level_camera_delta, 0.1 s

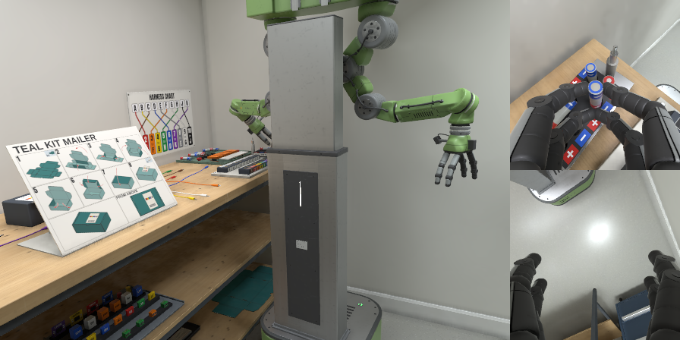R 665 333 1206, 0 100 0, 87 0 50, 126, tips 18 -74 147, 18 74 147, -18 74 147, -18 -74 147. L 68 279 1925, 63 74 24, 29 7 -95, 11, tips 19 14 145, 18 -13 146, -18 -5 145, -18 5 145. Base. Camera 370, -1 22 98, 100 5 0

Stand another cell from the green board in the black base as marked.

R500500500500500500500 L500504500500500491489t500471483i501542471m500537471r500462470 B500500500
